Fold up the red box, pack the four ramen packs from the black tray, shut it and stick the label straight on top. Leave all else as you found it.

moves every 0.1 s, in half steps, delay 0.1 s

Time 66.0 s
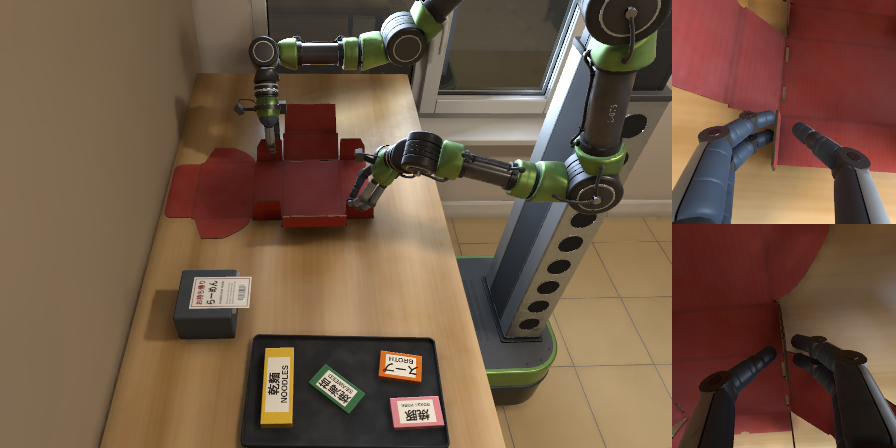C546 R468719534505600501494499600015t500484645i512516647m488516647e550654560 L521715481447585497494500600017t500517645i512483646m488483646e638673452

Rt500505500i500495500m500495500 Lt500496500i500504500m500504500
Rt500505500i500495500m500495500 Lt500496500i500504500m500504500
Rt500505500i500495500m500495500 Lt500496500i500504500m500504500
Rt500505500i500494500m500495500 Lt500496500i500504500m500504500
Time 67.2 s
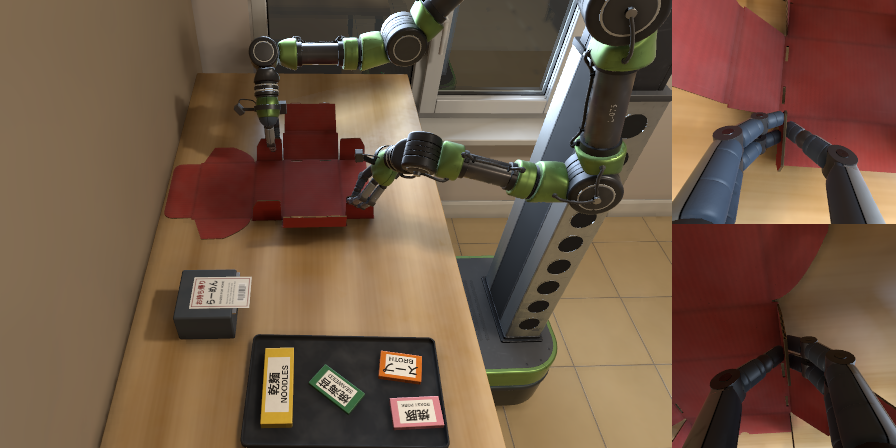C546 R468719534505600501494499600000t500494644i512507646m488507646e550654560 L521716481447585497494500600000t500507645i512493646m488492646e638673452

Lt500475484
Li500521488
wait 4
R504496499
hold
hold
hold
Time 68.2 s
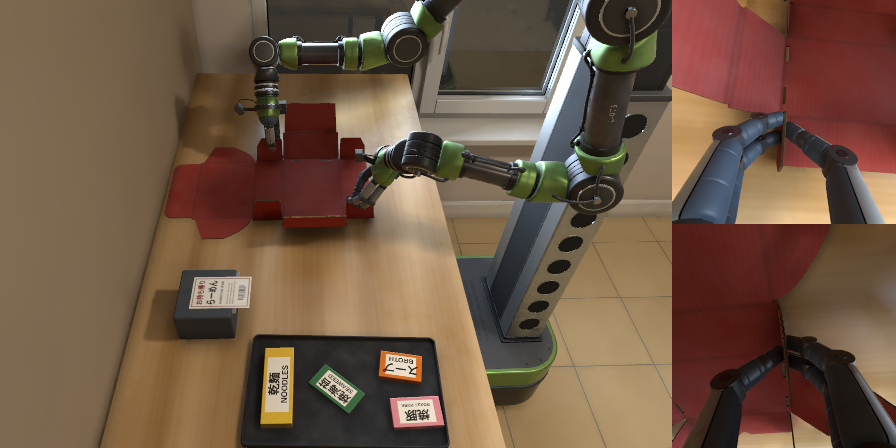C546 R468718533505600501494499600000t500494644i512507646m488507646e550654559 L521716481447585497494500600000t500506644i512493646m488492646e638673452

R504502499499500502500 L500502500500500498500
R506504499500500506500 L498504500500500494500
R510504500498500517500 L490504500501500485500
R516502500499500529500 L482502500502500475500
R525500500497500538500 L475502500502500465500
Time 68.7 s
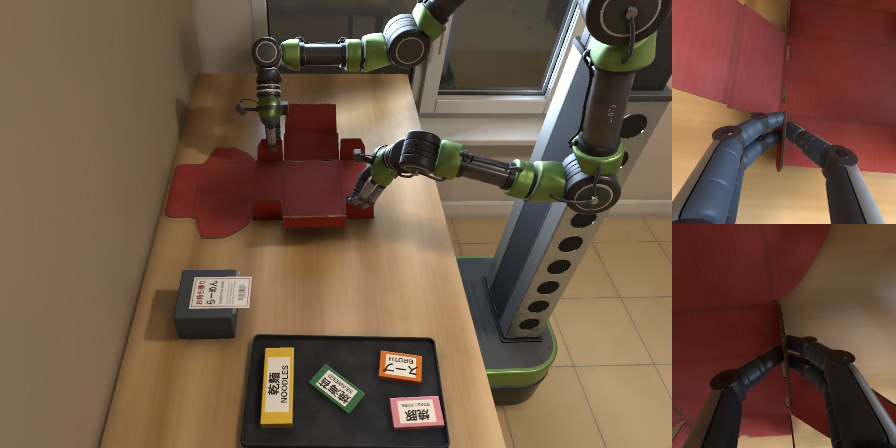C546 R468719533501600501494499600000t500494644i512507646m488507646e552656560 L521716481450586497494500600000t500506644i512493646m488492646e636673452

R529502501498500542500 L471502499502500460500
R527502501497500538500 L472504497502500465500
R525504500498500533500 L474504496502498468500
R520504499497500530500i500477487m500480490 L479504497501498473500
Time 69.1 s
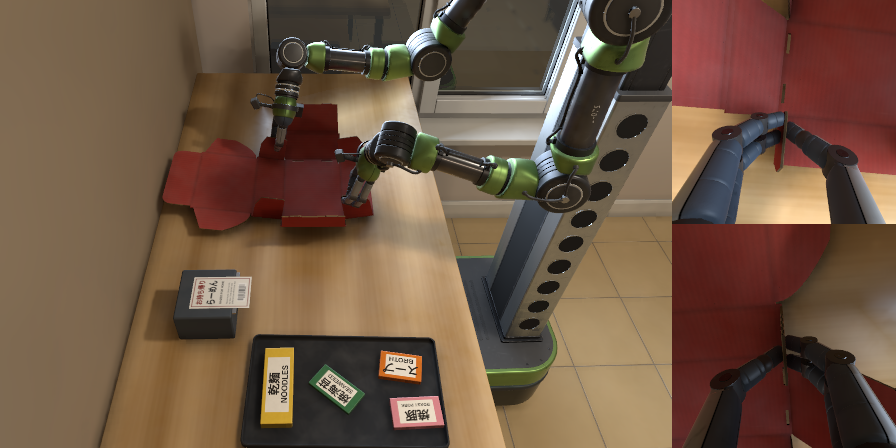C546 R472718534478598499494499600000t500494644i512508646m488507645e568666561 L517715481468595498494501600000t500506644i512494645m488492646e621675455

R520504499499500527500 L481506499502498475500
R520506499499500527500 L481508499501500479500
R522508499499500527500 L481508499502500483500t500476485i500519490m500523488
R523508501499498527500 L481510499502500485500
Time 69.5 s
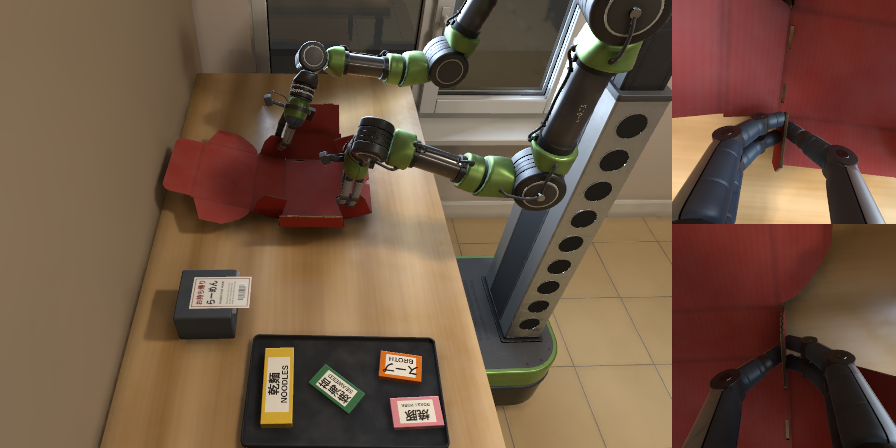C546 R473718534464593498494499600000t500493644i512508646m488506645e580671562 L515715481481598498494501600000t500506644i512494645m488491646e610675456

R523510501497498530500 L481510499501500487500
R527514500498498532500 L477514498502498491500
R531516501498500532500 L470518497501498496500
R535520500499500521500 L467522498
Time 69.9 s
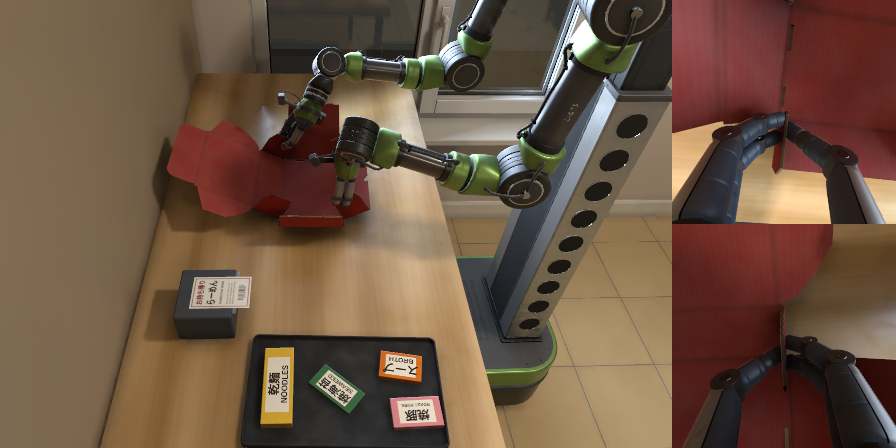C546 R476717534446584497494500600000t500493644i512508646m488506645e591674563 L512715480491600499494501600000t500506644i512494645m488492645e602675456

R535524502499500511500 L465526498
R533528500 L467532498
R533532502 L468536498
R533536500t500525484i500478490m500479489 L472538497
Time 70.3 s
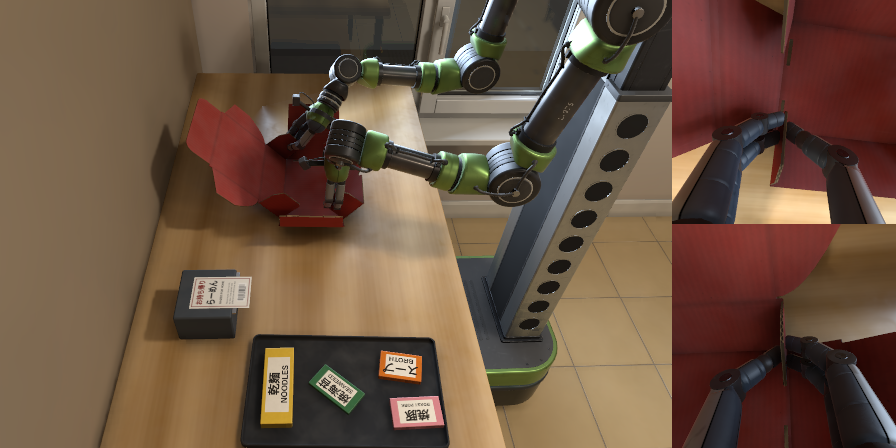C546 R481718534437577496494500600000t500493644i512507645m488507646e600675564 L506717480492600499494500600000t500506644i512493646m488491645e597674457

R533542500 L475540498i500521489m500523490
R529544501 L479542499
R523544502 L484540500
R511528501 L494522500
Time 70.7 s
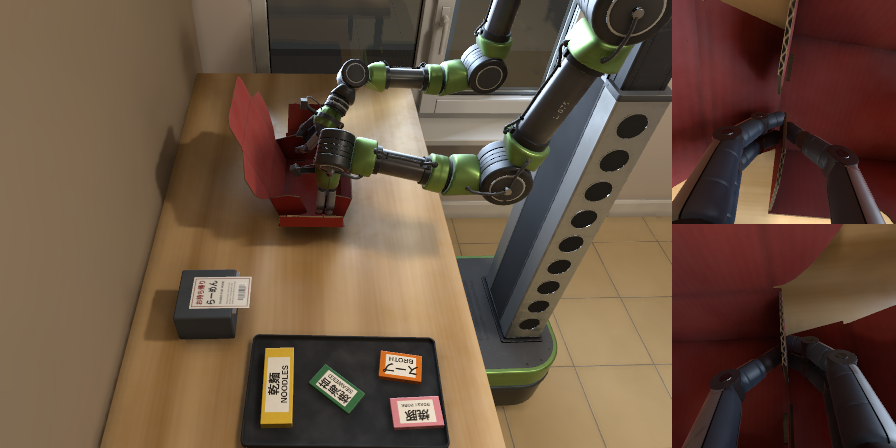C546 R485721534436577496494500600000t500495643i512508646m488508647e605675565 L502722480492600499494500600000t500506643i512493646m488491645e593673457

R502512501 L502502500
R498504500 L504494501
hold
Lt500477487i500522487
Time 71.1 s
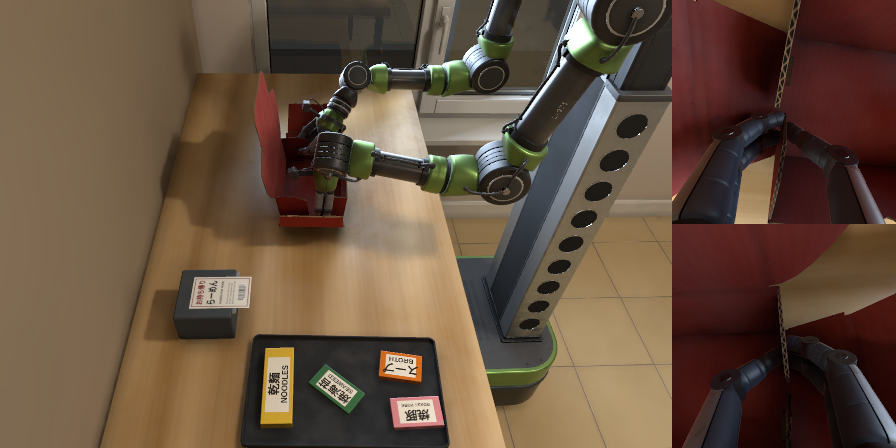C546 R486723535437577496494500600000t500495643i512508646m488509647e606676565 L501723479492600499494500600000t500506643i512493646m488491645e593673457

hold
R502510500
R504510499 L502504500
R518510498501502498500 L512504497500502500500
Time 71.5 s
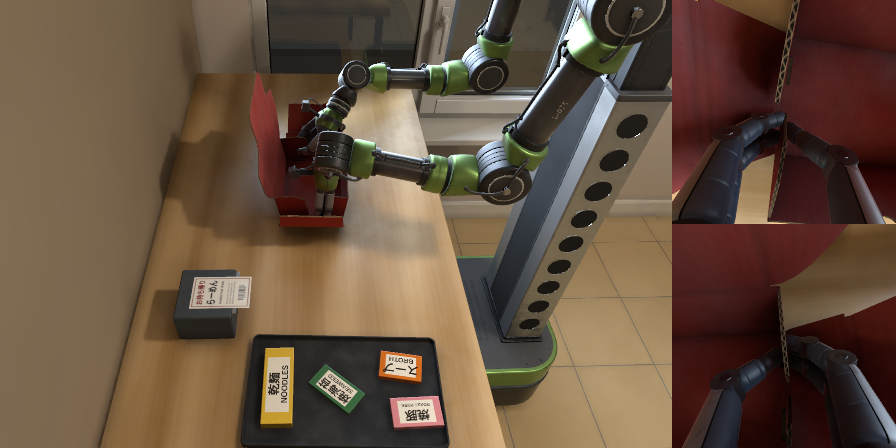C546 R486722535437578496494500600000t500495643i512508646m488509647e605675565 L501723480491600499494500600000t500506644i512493646m488491646e593673457

R533510494501504498500 L523504492500504500500
R555510488 L546504486
R566508484499500496500 L564504484500500500500
R564508482499496496500t500523486i500477488m500476487 L566504486500498500500
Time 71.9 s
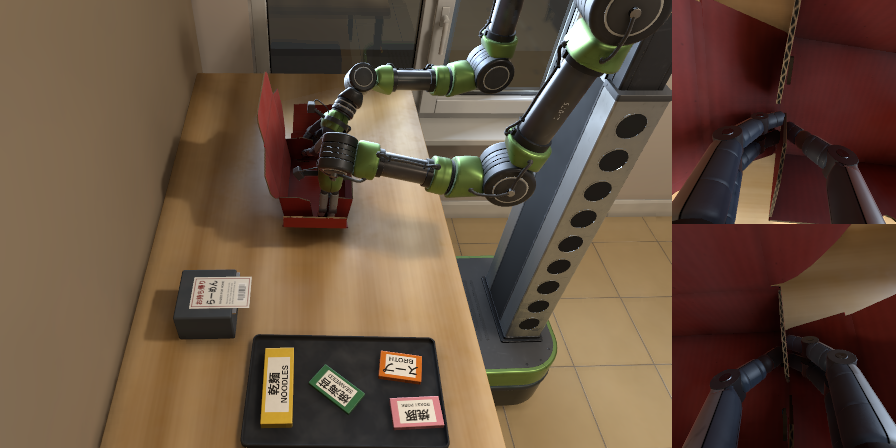C546 R491723534437578498496499600000t500495643i512508646m488509647e610676566 L505723478492600499495500600000t500506644i512493646m488491646e596673457

R552508485 L557504488500496500500
R533510490 L535506491
hold
hold
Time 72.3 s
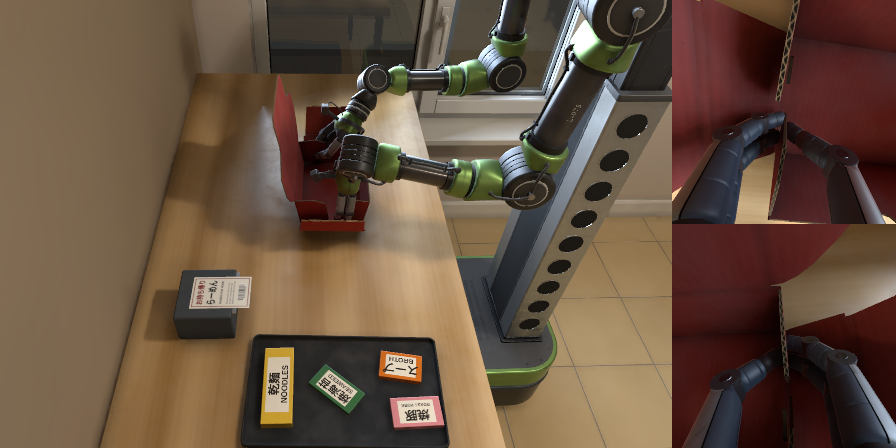C546 R498722531437578497494499600000t500495643i512508646m488508647e617675567 L514723476491600499494500600000t500506644i512493646m488491646e605675456

hold
hold
B500501500
B500510500
B501525499
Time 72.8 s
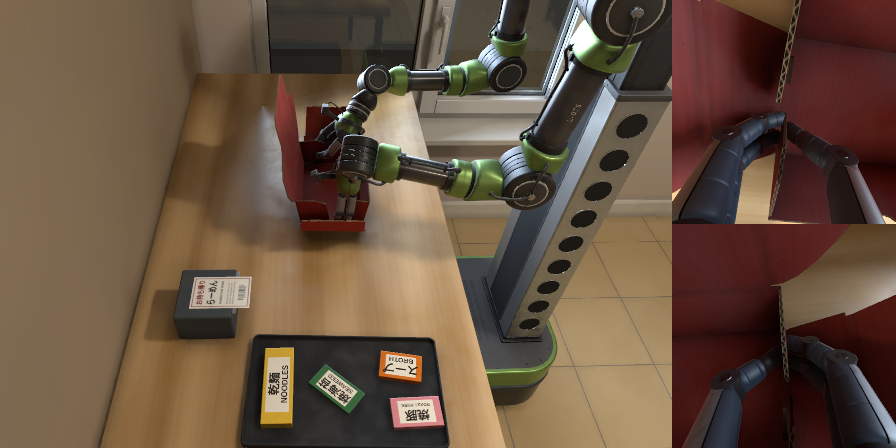C546 R498723531437578497494500600000t500495643i512508646m488508647e617675567 L513723476491600499494501600000t500506644i512493646m488491646e605675456

L505506495 B501538498
B501543498
B501536499
B501521500
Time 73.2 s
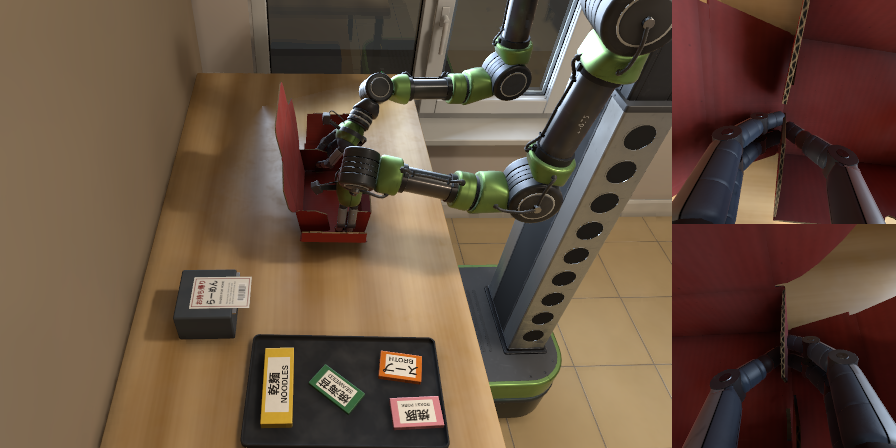C546 R499722519437578497495500600000t500495643i512509646m488508647e618675554 L514723464492600499494501600000t500506644i512493646m488492646e606675443

Lt500477487i500523486
hold
hold
hold
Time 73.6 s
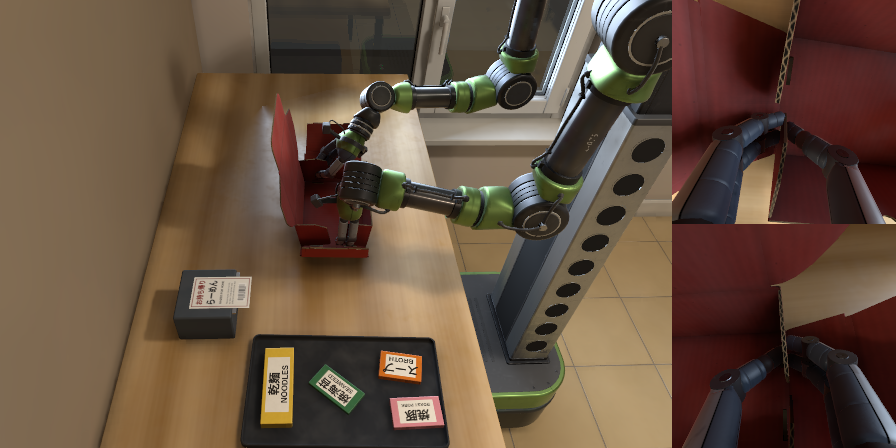C546 R499722513437578497495500600000t500495643i512508646m488509647e618675549 L514723458492600499494501600000t500506644i512494646m488491646e606675437

Li500521487m500525487
hold
hold
hold
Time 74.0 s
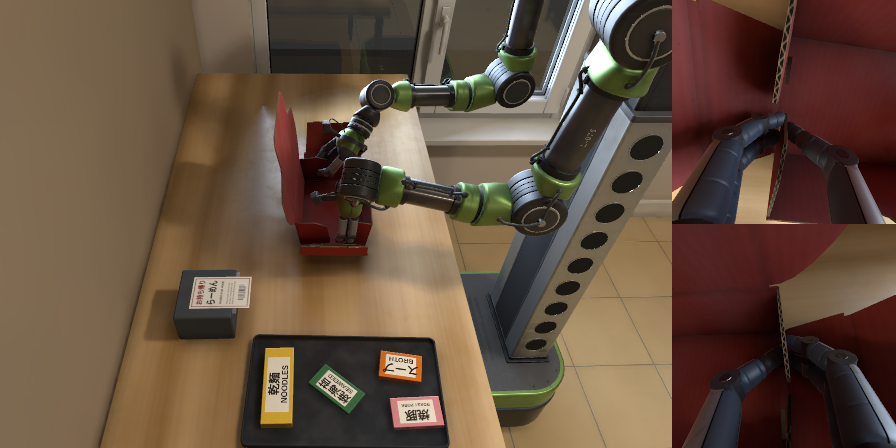C546 R499723514437578497495499600000t500495643i512508646m488509647e618675549 L514723459492600499495501600000t500506644i512494645m488491646e606675438

hold
hold
hold
R504504499500504508500 L493512496500504500500
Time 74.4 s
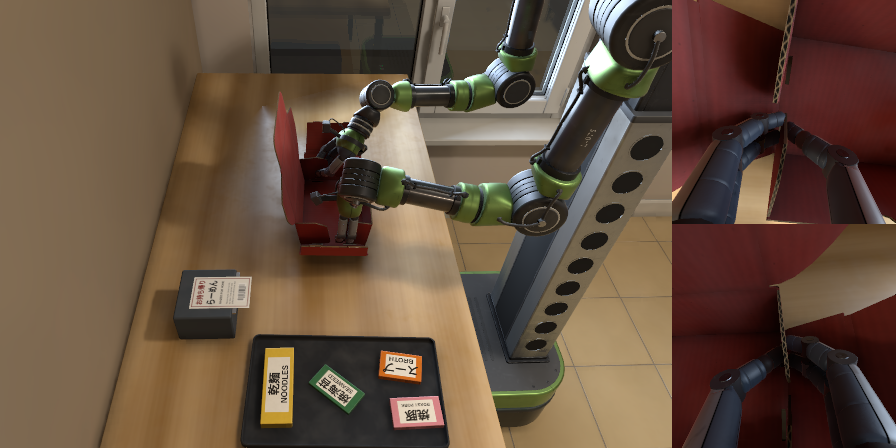C546 R499723514437578497495500600000t500495643i512508646m488509647e618675549 L514723459492600499494501600000t500506644i512494645m488491646e606675438

R508508498500506516500 L484522496500506500500
R510514498498506525500 L484522496
R510516498499502529500 Li500523487m500523489
R508518498499500529500 L498510499
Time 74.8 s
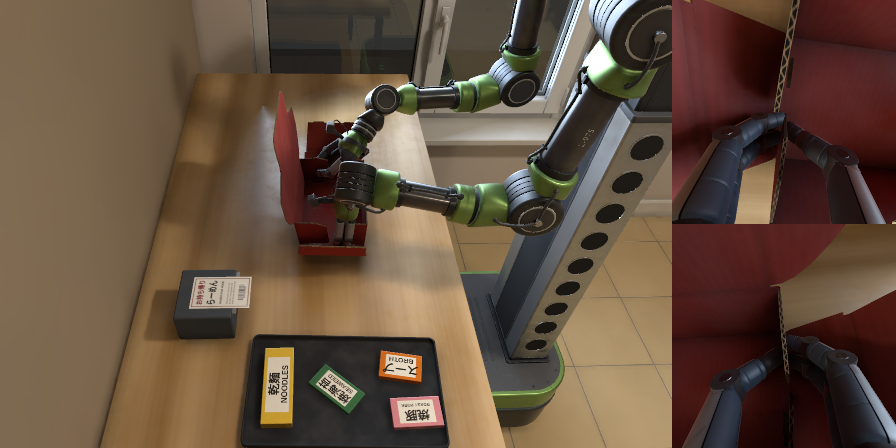C546 R500723513432574499497499600000t500495643i512508646m488509647e622675550 L513725458492600499497501600000t500506644i512493646m488492645e603675438

R504516499500500525500 Lt500483491i500517491m500517493
R502512500500500515500 L498506499t500494497i500506497m500506498
R500510500 L498504499t500501500i500499500m500499500
L498500500t500502500i500498500m500498500
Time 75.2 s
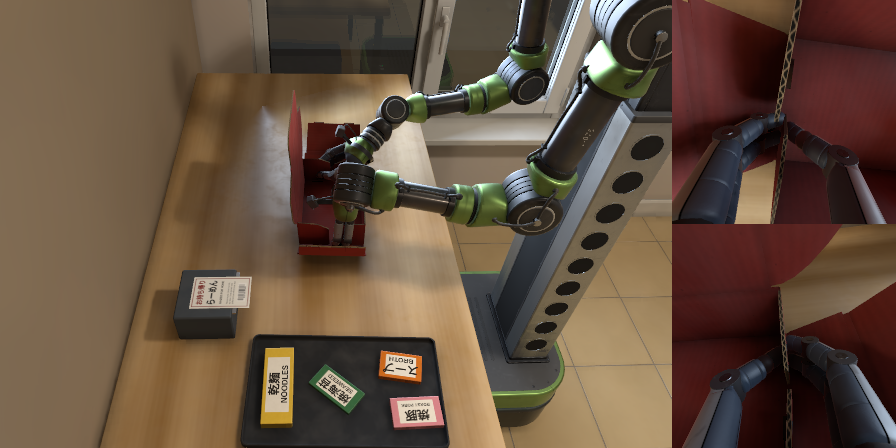C546 R500724513421562499498499600000t500495643i512508646m488508647e626674551 L512725458492600499497501600000t500506644i512493646m488492645e603675438

L498494500t500503500i500497500m500497500
L500482500t500504500i500496500m500497500
L500466500500500502500t500510501i500491500m500491501
Rt500522487i500476487 L502430500501500510500m500493501
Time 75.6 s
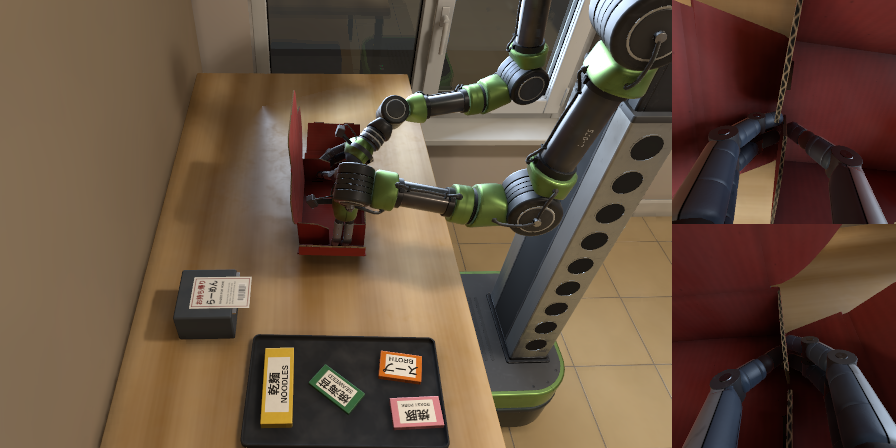C546 R500724513421562499498499600000t500495643i512508646m488508647e627674551 L512725458492600499497501600003t500510644i512490646m488489645e603675438

L502398500501500518500t500506501i500495501m500496501
L498378492501500529500t500510500i500490500m500491500
L491380480504500534500t500517500i500483500m500483500
L479402458508500539500t500517500i500483500m500483500
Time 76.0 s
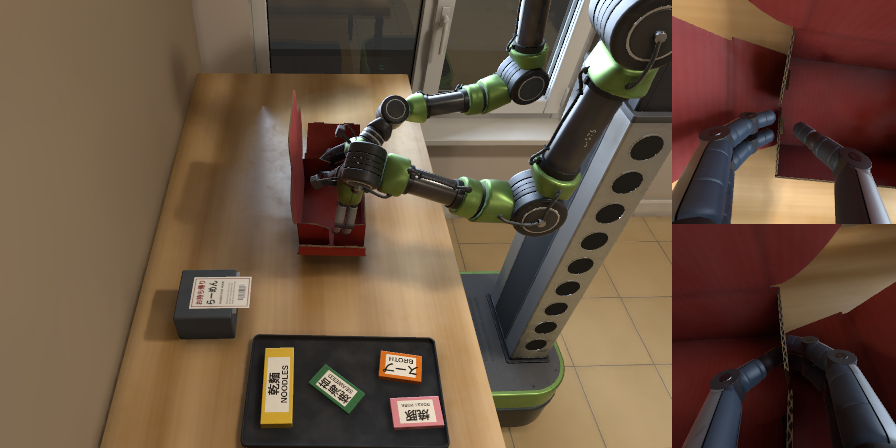C546 R500724514421562499498499600000t500495643i512508646m488508647e627674551 L512709458482598499497500600022t500520645i512481647m488481647e606675437

L471428435512498538500
L474458405516498531500
L485482382519498518500
L495498367518500508500
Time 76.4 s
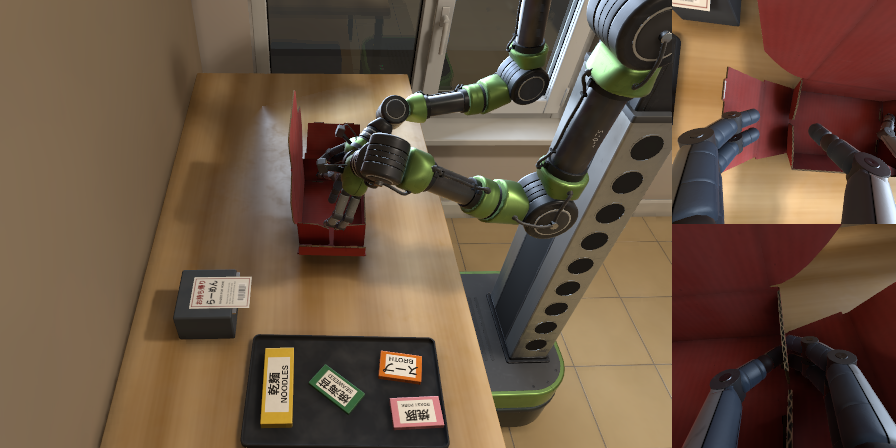C546 R500724514421562499498499600000t500495643i512508646m488508647e626674551 L507695448461592505497493600054t500536645i512465647m488465646e609675436

L501506364519500503500
L502516368523500500500
L501528382527498501500
L501550423535498499500
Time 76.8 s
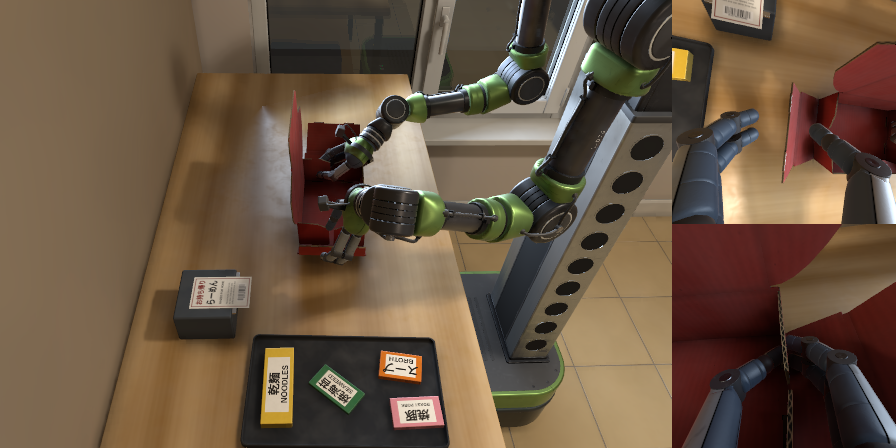C546 R500724513421562499498499600000t500495643i512508646m488508647e626674551 L507695425458589517498480598055t500537645i512464647m488464646e606675433

L502570468541498500500
L500584502546500501500
L501586512544500501500
L501560510529500501500
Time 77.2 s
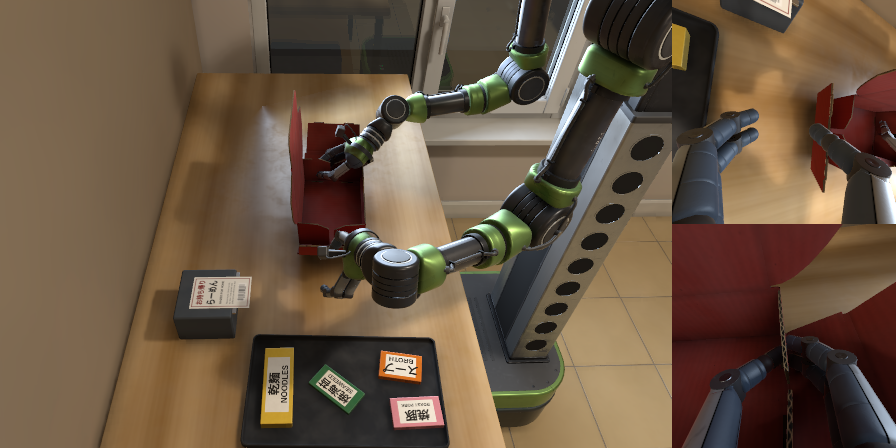C546 R500724513421562499498499600000t500495643i512508646m488508647e627674551 L507706416457582537497458591055t500537645i512464647m488464646e602674428

hold
hold
L500500502500500500500
hold
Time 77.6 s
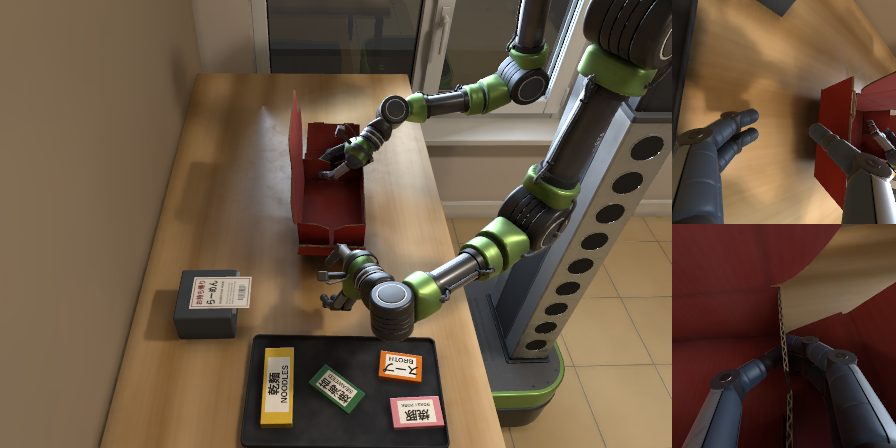C546 R500724513421562499498499600000t500495643i512508646m488508647e627674551 L507713417457576548498446584056t500537645i512464647m488464646e601674427

L500500502
L499500504
L496494524500502500500
L491486548
L492482566500504500500
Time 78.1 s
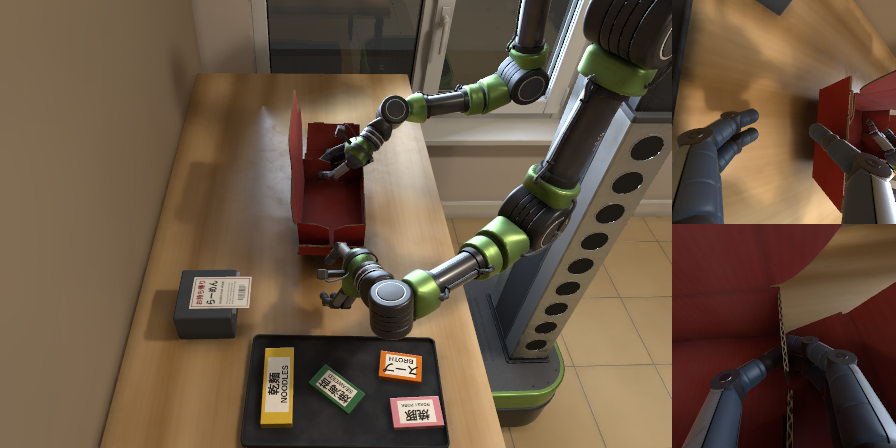C546 R500724513421562499498499600000t500495643i512508646m488508647e626674551 L507713418457576548498446584056t500537645i512464647m488464646e601674427

L496484573
L499490568
L501494562
L500498556
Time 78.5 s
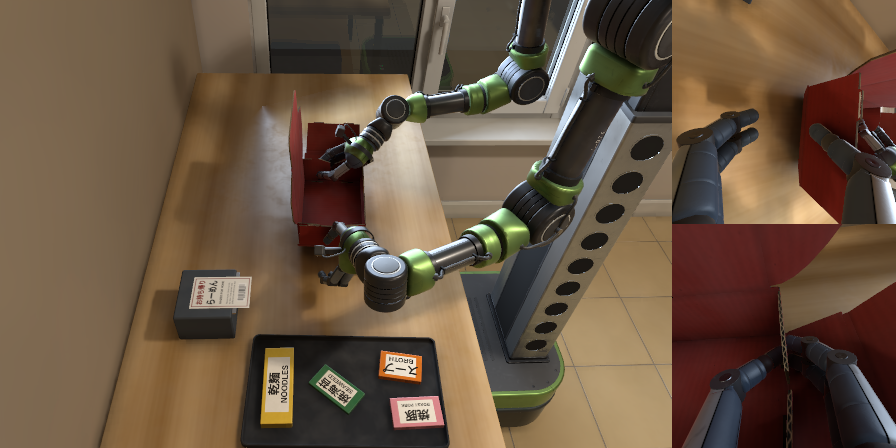C546 R500724513421562499498499600000t500495643i512508646m488508647e626674551 L506710431458577549499446584055t500537645i512464647m488464646e604675431

L501500553
L501496553
L501492553t500501501
L501492553
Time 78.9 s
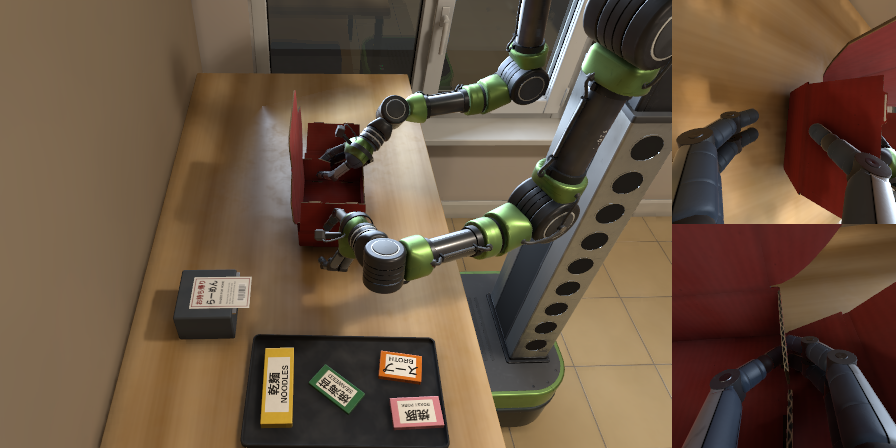C546 R500724513421562499498499600000t500495643i512508646m488508647e626674551 L506710441458577549499446584055t500537645i512464647m488464646e608675433

L499492554498498500500t500498500i500503500m500503500
L498498556493496504500t500497500
L496500557484494510500t500493498i500506499m500506499
L492506551477492516500t500491498i500508499m500508499
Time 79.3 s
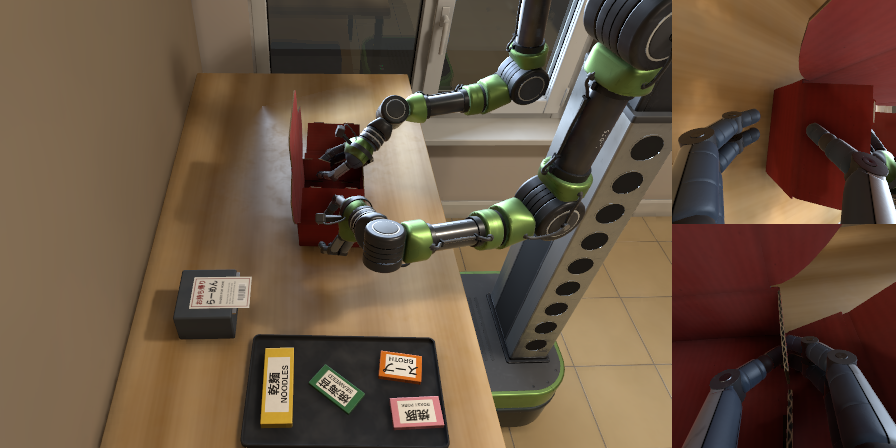C546 R501724513421562499498499600000t500495643i512508646m488508647e626674551 L505709450456577546499448586049t500532645i512467647m488466646e611675436

L492512541472492519500t500495499
L491514529471492518500t500495500i500507499m500507499
L492516518473494517500t500495500i500507499m500507499
L490516511477494514500t500495500i500506499m500506499
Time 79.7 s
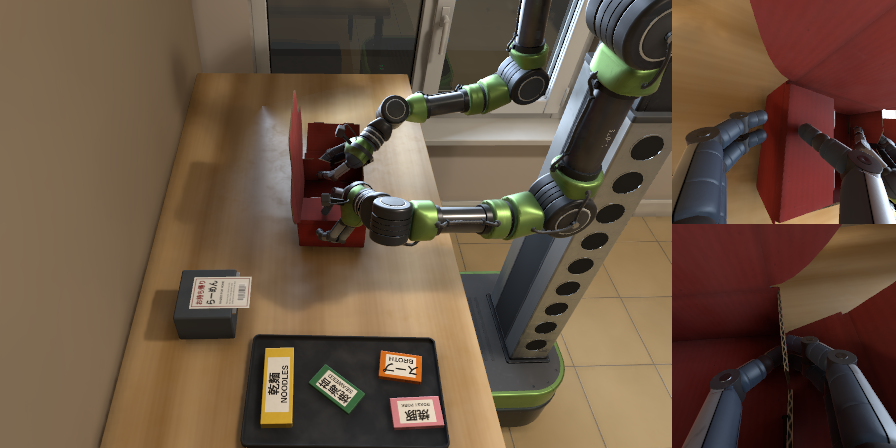C546 R501724513421562499498499600000t500495643i512508646m488508647e626674551 L504710456446578532499462593032t500524643i512475645m488475645e618675438

L492516508479494514500t500498500i500503500m500503500
L489516507479496516500t500501501i500500501m500500501
Rt500522488i500475486m500476487 L491518504477496516500t500501501
L489518505478496518500
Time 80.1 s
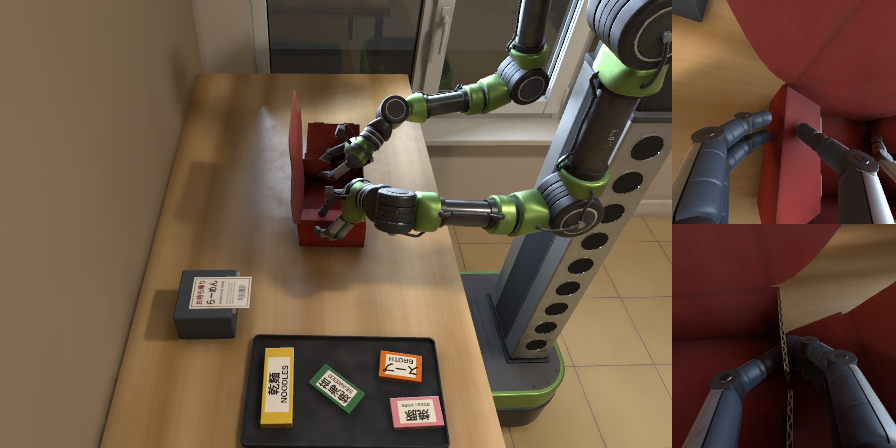C546 R501724514421562499498499600000t500495643i512508646m488508647e626674551 L502712458439576520499474597027t500522643i512478646m488478645e622675438

L488518503480496518500
L490520502480496518500t500497500i500502500m500502500
L490522502480498519500
L490522502480498519500i500502500
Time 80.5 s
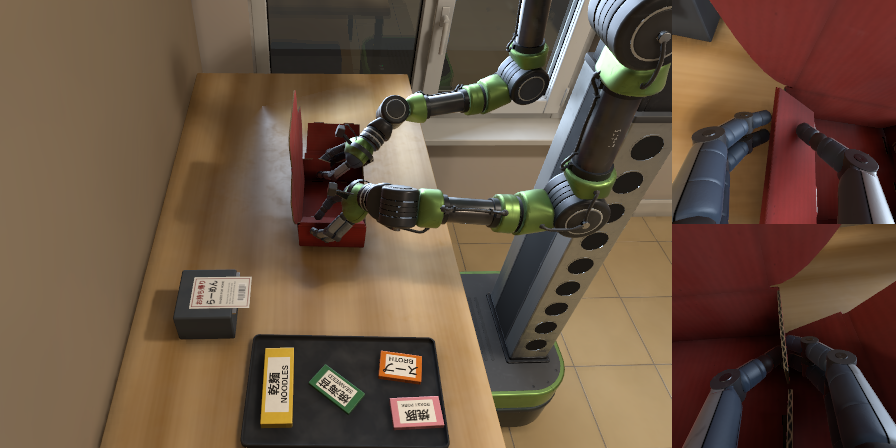C546 R501724514421562499498499600000t500494643i512508646m488508647e626674551 L500715458431572510499486599026t500522644i512478646m488478646e625675437

L488524501482498519500m500502500
L487528499485498512500
L487530499487498507500t500497500i500502500m500502500
L491530498488500503500t500496500i500503500m500502500
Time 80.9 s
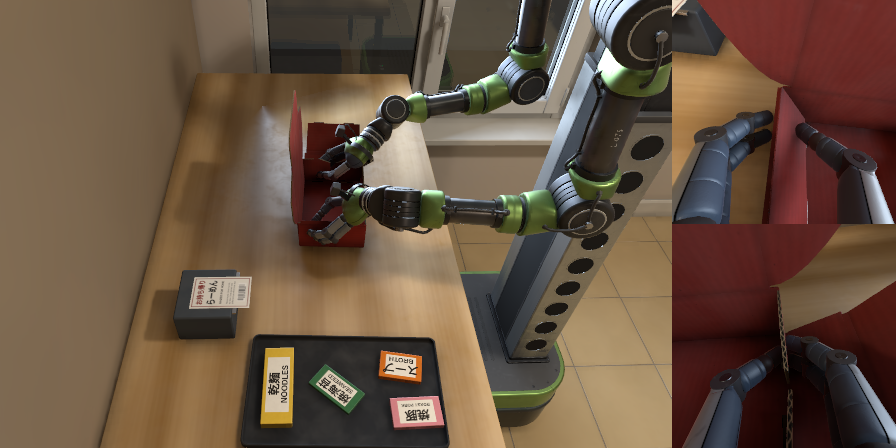C546 R501724514421562499498500600000t500494643i512508646m488508647e626674551 L499718459424565503499495600024t500521644i512480646m488480646e627675437

L495526497492500500500t500495499i500503499m500503499
L497518497t500502502i500498501m500499501
hold
Lt500502502
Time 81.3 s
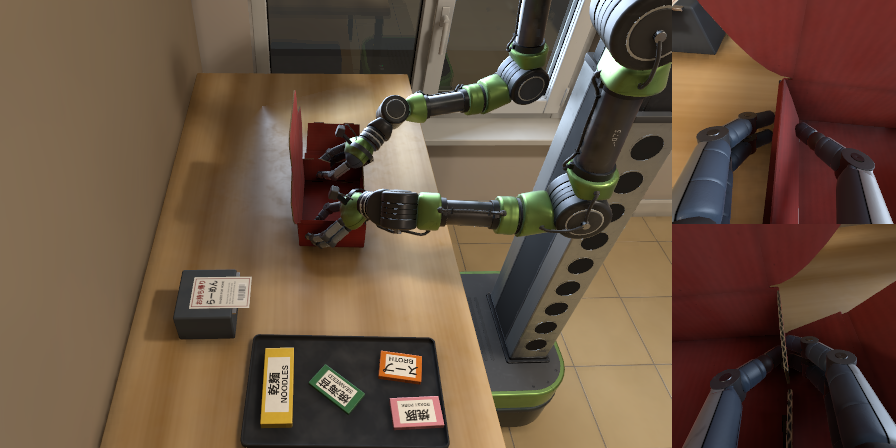C546 R501724514421562499498500600000t500494643i512508646m488508647e626674551 L498722458424565499499500600023t500521645i512481646m488481646e626675437

Li500499500
R500500500500500500500 L500500500
Lt500499499
Lt500498499
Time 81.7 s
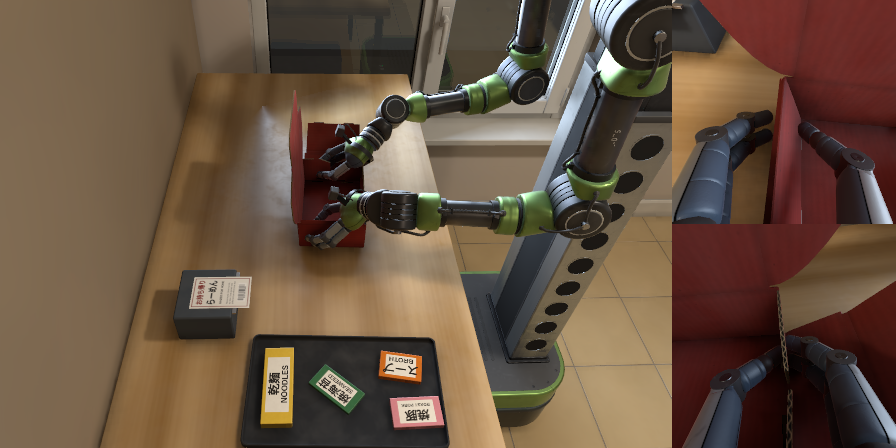C546 R501724514422563499499499600000t500494644i512508646m488508647e626674551 L498722458424565499499500600027t500523647i512480646m488480647e626675437

hold
Lt500498499
R502504500t500520490i500478488m500479489
R504512501499498502500t500516493i500481490m500482491 L502504500500500502500t500497499
R505520505499498504500t500513495i500483492m500485493 L502506500
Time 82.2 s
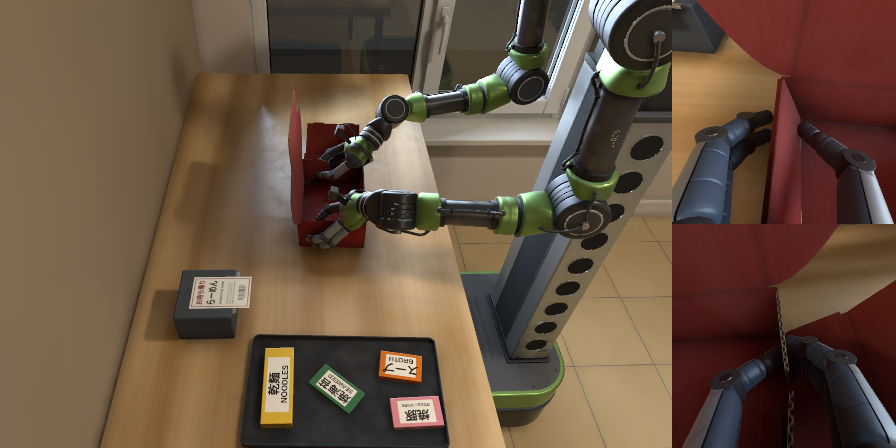C546 R500724514422562499499499600000t500494644i512508646m488508647e626674551 L498722458424565499499500600026t500523645i512480646m488480647e626675437

R505522505t500511496i500485493m500486494
Rt500512494i500489495m500489494 L502504500
Rt500511495i500490496m500489495 Lt500497500
Rt500510495i500491496m500490495
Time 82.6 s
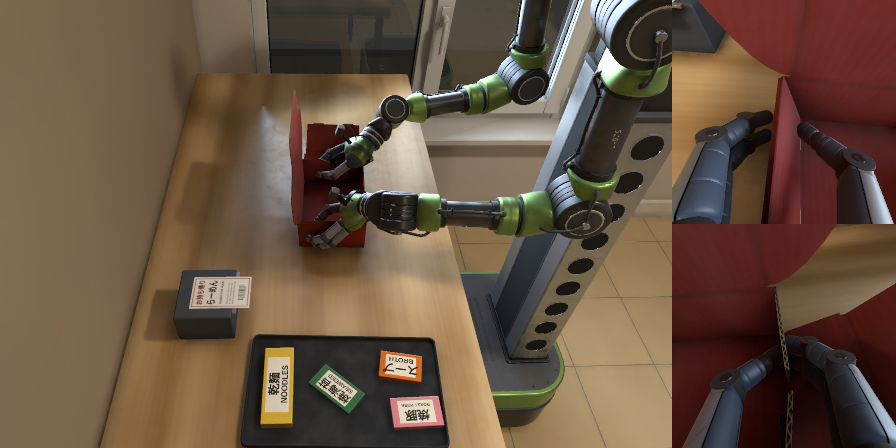C546 R500724514422562499498500600000t500494644i512508646m488509647e626674551 L498722458424564499499500600026t500522645i512480646m488480647e626675437

Rt500509496m500490496 L502504500500502502500
Ri500491496
Rt500508496m500491496
Rt500508497 Lt500497499
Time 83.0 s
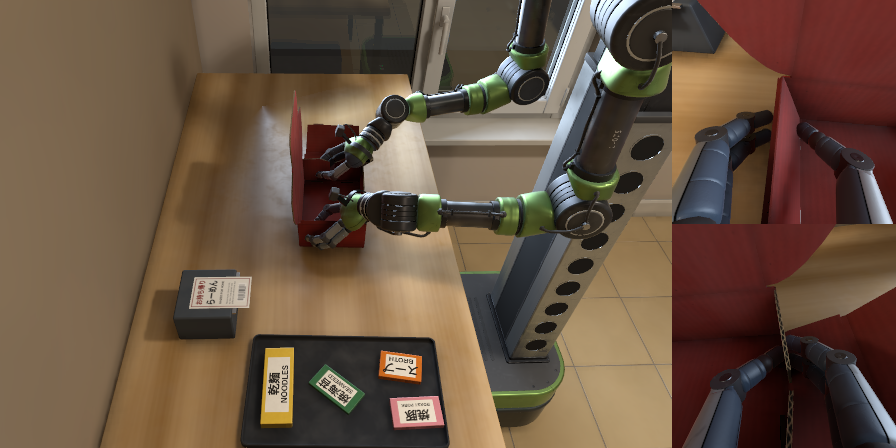C546 R500724514422562499499500600000t500494644i512508647m488509647e626674551 L498722458423564500499500600025t500522646i512480646m488480647e626675437

Ri500492497 Lt500498499i500505500m500505500
Lt500499500
Rt500508497 Lm500505500
Li500501500m500501500
Lt500486495i500508497m500509496
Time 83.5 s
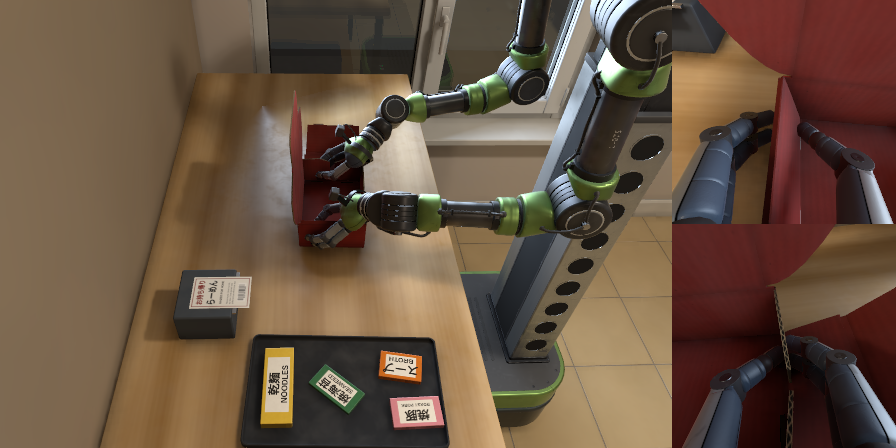C546 R500724514422562499499500600000t500494644i512508647m488509647e626674551 L498722458423564500499500600023t500523646i512483647m488483647e626675437

Lt500475489i500516493m500517492
Lt500470485i500521491m500523490
L502500501502502501500t500475487i500521491m500522490
L502496500506502500500t500476488i500522491m500523490
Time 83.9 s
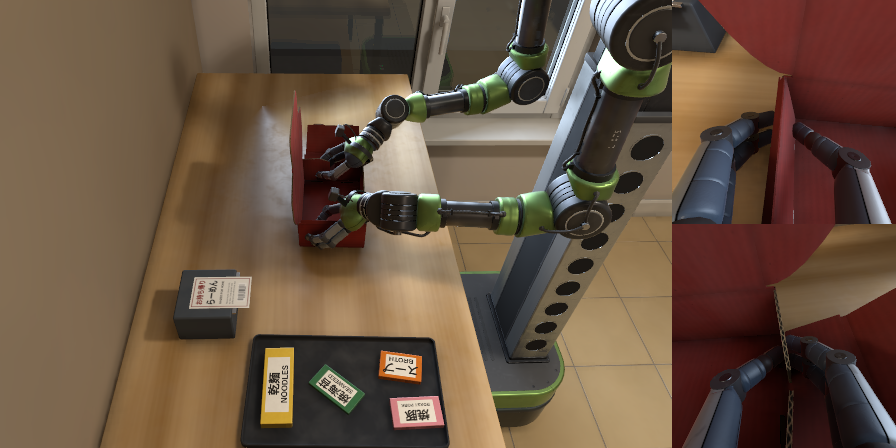C546 R500724514422562499499500600000t500494644i512508647m488509647e626674551 L498723458424564499499500600014t500516644i512484646m488484646e626675437

L502496500513502501500
L501496498519502501500
L501498498523504502500t500477488
L501496498524504504500
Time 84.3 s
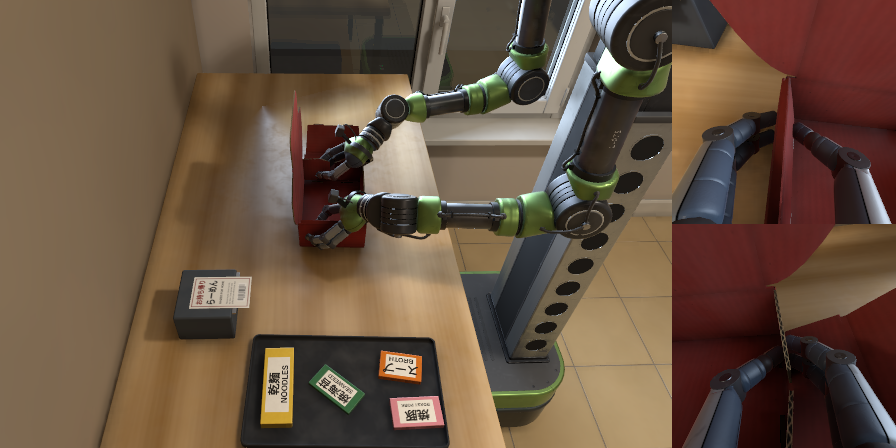C546 R500724514422562499499500600000t500494644i512508647m488509647e626674551 L498722458424565502498494600013t500515644i512486646m488485646e626675437

L501496498517504504500
hold
L500498502i500518492
hold
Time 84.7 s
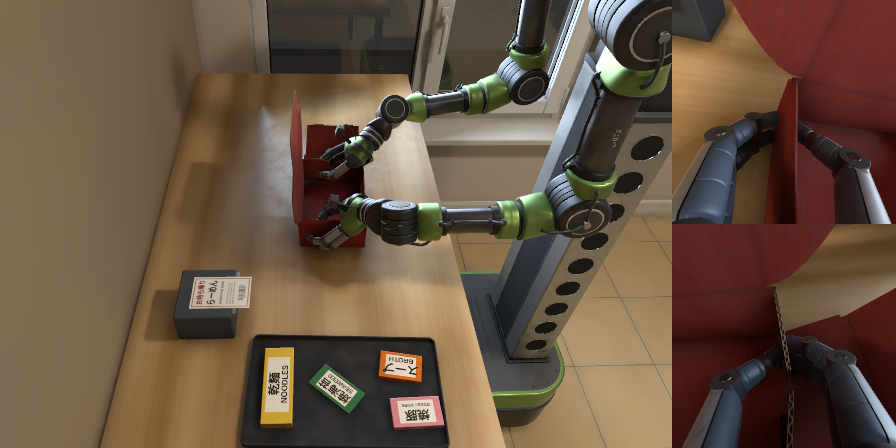C546 R500724514422562499498500600000t500494644i512508647m488509647e626674551 L498722458424564509499486599012t500515644i512488645m488485646e626675437

hold
hold
L500498502
hold
hold
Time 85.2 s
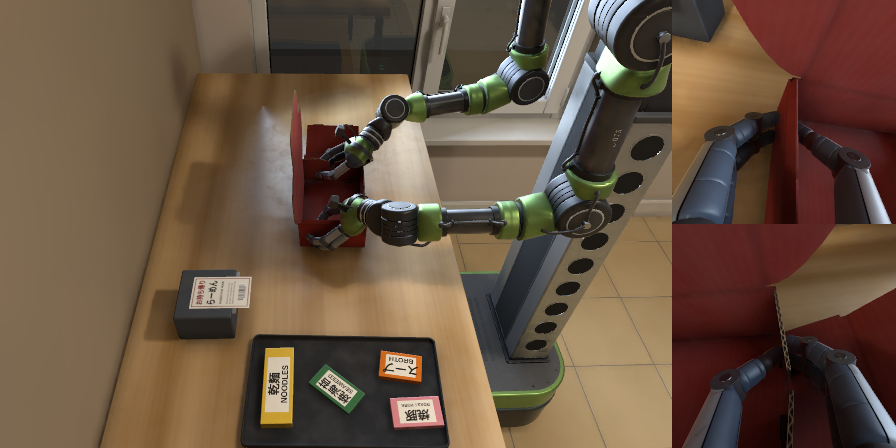C546 R500724514422562499498500600000t500494644i512508647m488509647e626674551 L498722457424564509499485599012t500515644i512488645m488485646e625675437

hold
hold
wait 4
L500500502511500501500
L500500502517500502500
